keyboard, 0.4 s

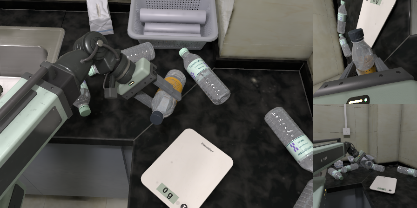R 36 704 467, 73 67 -14, -69 72 -10, 58. Camera 820, 0 84 55, 100 -1 0

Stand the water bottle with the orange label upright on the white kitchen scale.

> d19 r30 s38 k16 q2 l4 x10
